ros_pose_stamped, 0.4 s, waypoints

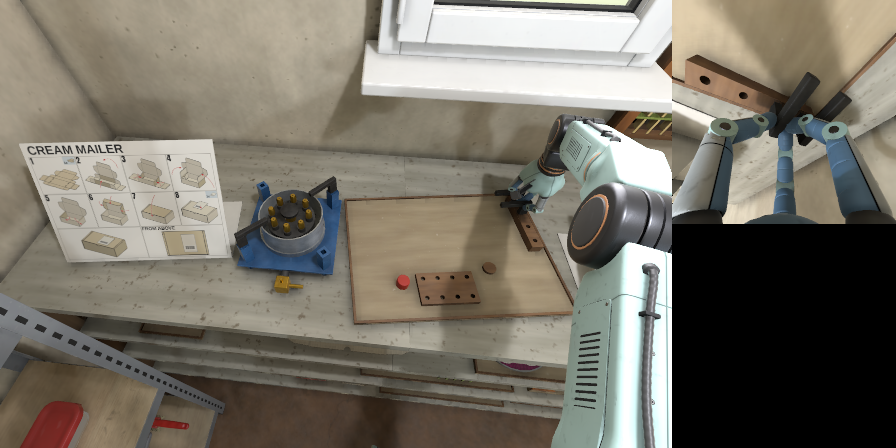R 729 -56 896, 20 -7 -98, 91 37 16, 8, tips 0 -18 145, 7 6 142, -7 6 142. Base. Camera 39 234 1545, 56 20 -81, 33 -94 0
pose: {position: {x: 0.7291, y: -0.0560, z: 0.8956}, orientation: {x: 0.558, y: 0.823, z: 0.026, w: 0.102}}
gripper: {position: 0.0078}
thumb: {thumb_x: 0.0000, thumb_y: -0.0176, thumb_z: 0.1452}
index: {index_x: 0.0067, index_y: 0.0060, index_z: 0.1421}
middle: {middle_x: -0.0066, middle_y: 0.0061, middle_z: 0.1422}
base: {forward: 0.0000, left: 0.0000, turn_left: 0.000}

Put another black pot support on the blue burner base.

pose: {position: {x: 0.7181, y: -0.0402, z: 0.9396}, orientation: {x: 0.558, y: 0.823, z: 0.027, w: 0.103}}
gripper: {position: 0.0000}
thumb: {thumb_x: 0.0000, thumb_y: -0.0026, thumb_z: 0.1379}
index: {index_x: 0.0027, index_y: -0.0040, index_z: 0.1371}
middle: {middle_x: -0.0026, middle_y: -0.0049, middle_z: 0.1372}
base: {forward: -0.0002, left: -0.0004, turn_left: 0.000}
